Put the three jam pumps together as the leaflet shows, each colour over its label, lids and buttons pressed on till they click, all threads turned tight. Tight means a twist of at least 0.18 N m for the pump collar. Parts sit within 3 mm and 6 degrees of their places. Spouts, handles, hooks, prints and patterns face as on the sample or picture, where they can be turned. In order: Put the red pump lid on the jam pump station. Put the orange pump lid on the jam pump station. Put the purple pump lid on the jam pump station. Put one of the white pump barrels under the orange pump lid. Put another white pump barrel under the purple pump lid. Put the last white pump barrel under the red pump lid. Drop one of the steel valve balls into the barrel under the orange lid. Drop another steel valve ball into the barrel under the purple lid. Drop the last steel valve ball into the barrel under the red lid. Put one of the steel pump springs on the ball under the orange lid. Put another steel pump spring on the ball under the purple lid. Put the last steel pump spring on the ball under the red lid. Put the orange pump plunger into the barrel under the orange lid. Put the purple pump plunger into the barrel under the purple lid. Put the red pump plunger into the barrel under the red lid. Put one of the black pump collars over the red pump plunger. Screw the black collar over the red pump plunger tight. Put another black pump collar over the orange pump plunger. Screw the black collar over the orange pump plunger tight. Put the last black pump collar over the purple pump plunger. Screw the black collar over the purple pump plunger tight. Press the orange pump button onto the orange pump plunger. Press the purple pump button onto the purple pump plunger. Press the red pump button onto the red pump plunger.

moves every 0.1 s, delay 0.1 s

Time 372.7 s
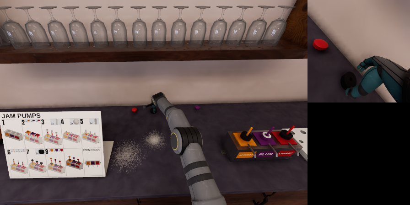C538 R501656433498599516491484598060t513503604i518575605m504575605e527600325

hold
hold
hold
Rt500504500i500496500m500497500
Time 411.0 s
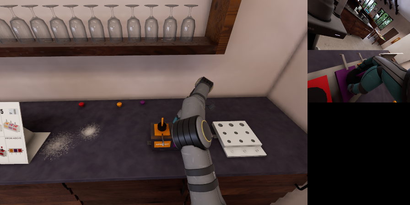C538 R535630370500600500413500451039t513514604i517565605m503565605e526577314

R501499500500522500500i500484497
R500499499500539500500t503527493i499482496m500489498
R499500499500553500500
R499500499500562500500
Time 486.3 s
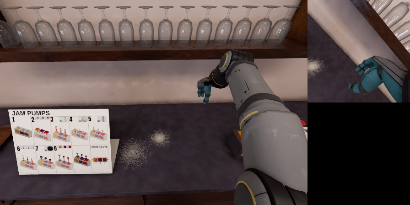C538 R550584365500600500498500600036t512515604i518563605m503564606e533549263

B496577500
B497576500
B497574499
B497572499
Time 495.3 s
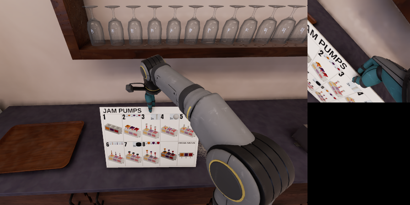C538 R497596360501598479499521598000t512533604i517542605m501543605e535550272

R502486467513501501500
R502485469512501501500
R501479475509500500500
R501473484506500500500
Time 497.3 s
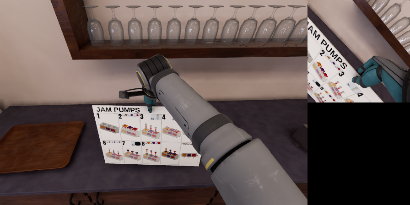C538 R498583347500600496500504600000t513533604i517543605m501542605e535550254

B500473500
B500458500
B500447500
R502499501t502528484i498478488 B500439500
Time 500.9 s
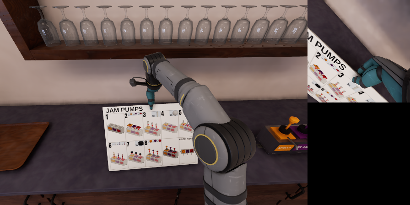C538 R498601371500593463498537593000t512533604i518542605m504543605e533557294

hold
Rt502522490i498484492m500492496
Rt501508498i499494498m500497499
Rt500499500i500501500m500501500
Rt500499500i500501500
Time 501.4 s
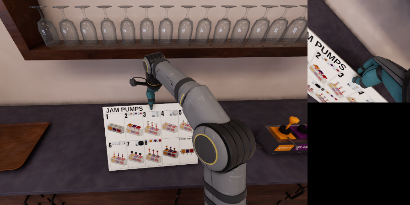C538 R498601371500593463498537593000t512532604i518542606m503543605e533557294

Rt500499500i500503500m500502500
Rt500499500i500503500m500503500
Rt500496499i500509500m500507500
Rt501489499i500518499m500512500
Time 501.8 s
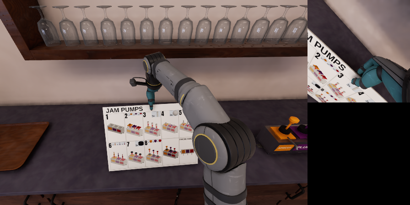C538 R498601371500593463498537593005t512528604i517544606m503547605e533557294

Rt501485499i500519498m500513500
Rt501491500i500513499m500510500
Rt500497501i500505501
hold
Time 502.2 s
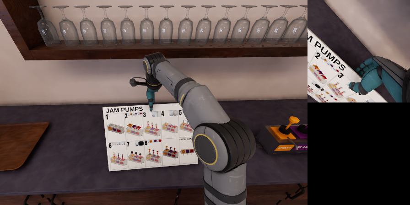C538 R498601371500593463498537593031t513517604i517561605m503560605e533557293

R501498501
R501492504t500501500
R500485509
R500477513
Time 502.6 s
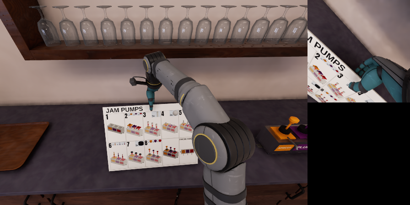C538 R498599372500593463498537593030t513518605i517561606m503560605e533558295

R500473516
R500475515
R501480512
R501488507
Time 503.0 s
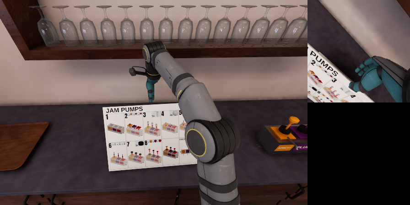C538 R498592377500593463498537593030t513518604i517561606m503560605e530563301

hold
hold
hold
R501499500
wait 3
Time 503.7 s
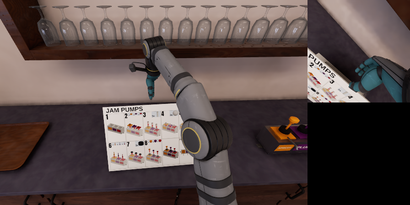C538 R498590378500593463498537593030t513518604i517561606m503560605e529564303

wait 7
R501494493t500495500i500505500m500506500
R501489485t500489500i500510500m500511500
R502484474t500484500i500515500m500516500
R502483468t500484500i500515500m500515500
R502486469
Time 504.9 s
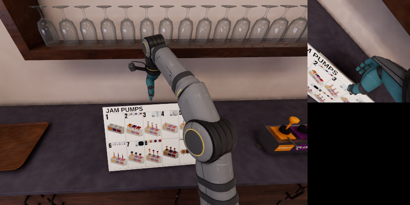C538 R498587373500593463498537593054t513506605i517573606m503573605e531559297

R502490475i500505499
R502494485
hold
hold
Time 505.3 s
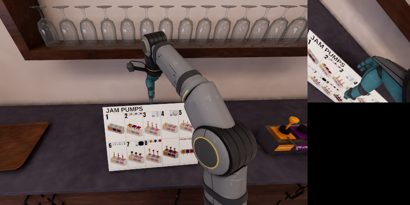C538 R498584365500593463498537593069t513498605i517580605m503580605e532556291

hold
hold
hold
hold
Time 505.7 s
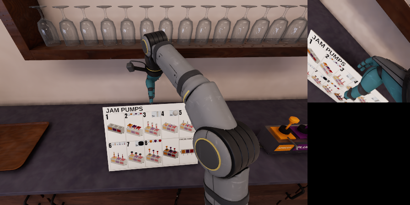C538 R498584365500593463498537593070t513498605i517580605m503580605e532556291

hold
hold
hold
hold
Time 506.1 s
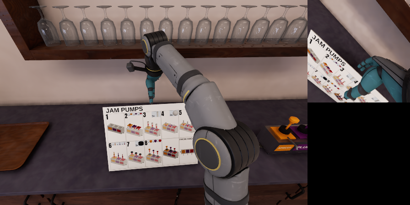C538 R498584365500593463498537593070t513498605i517580605m503580605e532556291

done
